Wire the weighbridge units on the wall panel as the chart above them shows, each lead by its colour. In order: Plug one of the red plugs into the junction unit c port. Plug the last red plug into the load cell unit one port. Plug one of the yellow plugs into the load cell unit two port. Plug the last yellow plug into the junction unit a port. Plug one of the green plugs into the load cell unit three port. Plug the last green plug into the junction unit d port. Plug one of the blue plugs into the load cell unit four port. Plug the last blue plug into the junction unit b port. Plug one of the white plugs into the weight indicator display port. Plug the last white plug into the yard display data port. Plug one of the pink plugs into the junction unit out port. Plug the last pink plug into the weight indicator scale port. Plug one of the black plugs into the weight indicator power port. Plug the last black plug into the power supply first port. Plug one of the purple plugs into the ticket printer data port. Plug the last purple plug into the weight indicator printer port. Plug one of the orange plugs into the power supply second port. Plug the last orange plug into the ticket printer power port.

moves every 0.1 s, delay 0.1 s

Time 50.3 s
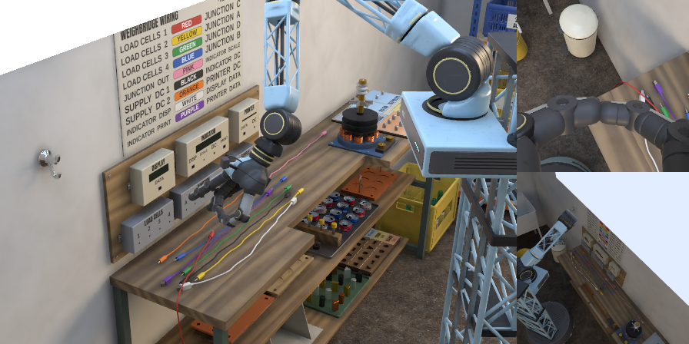C527 R477745652446581476452493587000t500488658i530606672m500505657r470595677e527596734

Rt500512491i500495503m500484490r500491504
Rt500508493i500495503m500490493r500491503
Rt500504495i500496502m500495497r500492503
Rt500501498i500497502m500501501r500494502
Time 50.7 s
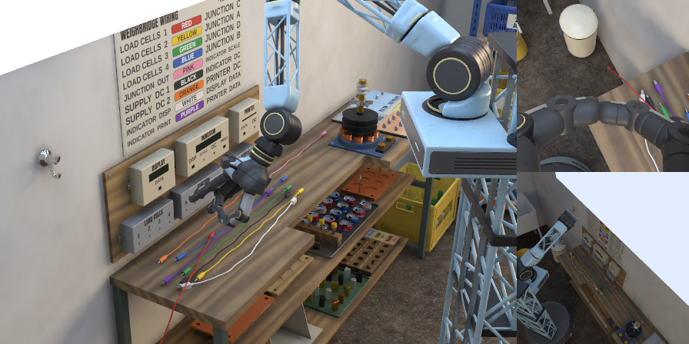C527 R477745652446581476452493587000t500487658i530600675m500505656r470585680e527595734

Rt500498499i500505497m500505503r500503499
Ri500509494r500514494
Ri500512492r500520491
Rt500506496i500510493m500492495r500520490
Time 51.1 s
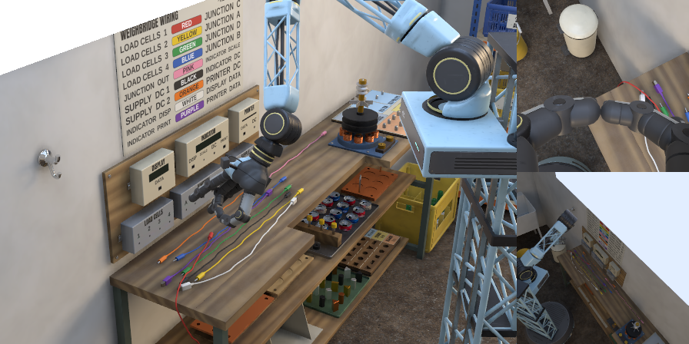C527 R477745652446581476452493587000t500485657i530603673m500509658r470590678e527595734

Rt500515491i500503498m500479485
Rt500497501i500511492m500505502r500519488
Rt500498503i500515489m500504504r500521485
Rt500498503m500504504
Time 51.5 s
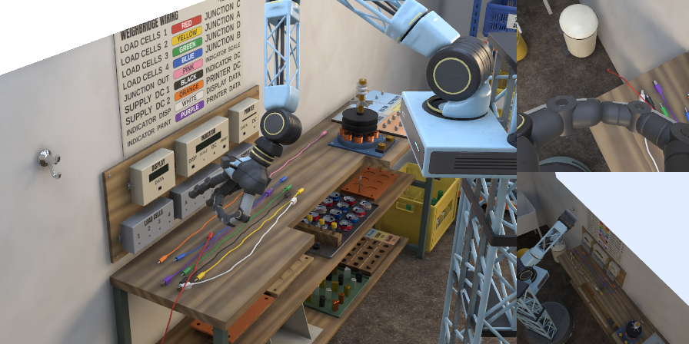C527 R477745652446581476452493587000t500487656i530614666m500507657r470612667e527595734

Rt500501501r500509493
Rt500503500m500499500
Rt500501499m500498498
Rt500509494i500498501m500485490r500495504
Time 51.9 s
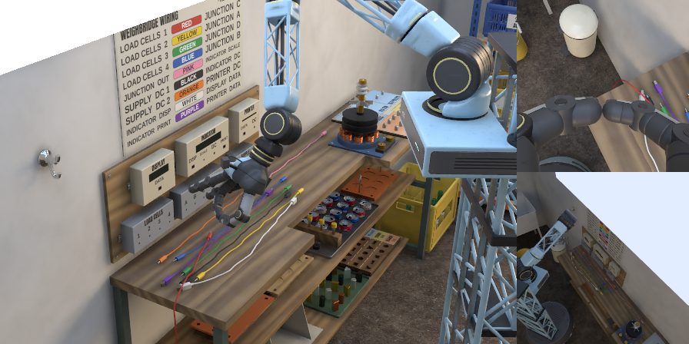C527 R477745652446581476452493587000t500487658i530623658m500510660r470625657e527595734

Rt500516488i500495504m500474480r500493506
Rt500517487i500490508m500473478r500493506
Rt500512491i500488509m500479484r500492506
Rt500508494i500488508m500485489r500492506
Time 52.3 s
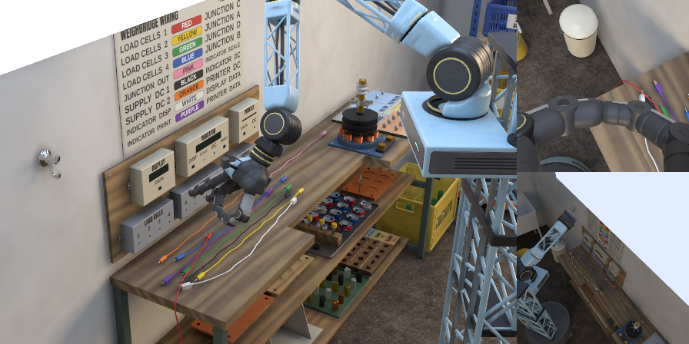C527 R477745652446581476452493587000t500489655i530615665m500506657r470619662e527595734

Rt500504497i500489507m500490494r500492506
Rt500501499i500491505m500496497r500492505
Rt500497500i500492504m500502500r500492505
Rt500495502i500500499m500506502r500492505
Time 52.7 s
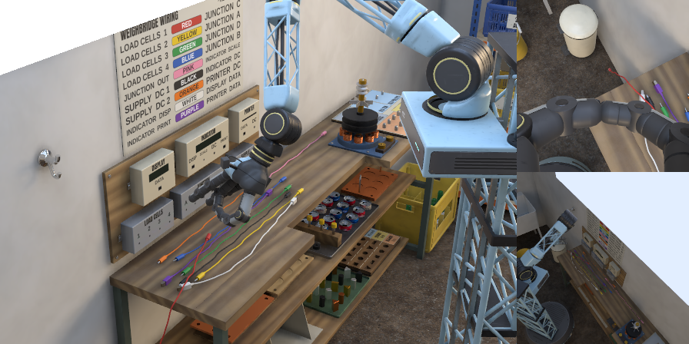C527 R477745652446581476452493587000t500488655i530600675m500506657r470608669e527595734

Ri500505497r500493504
Rt500499500i500507495m500501500r500498501
Rt500509495i500506496m500486491r500503498
Rt500517489i500503498m500474481r500503498
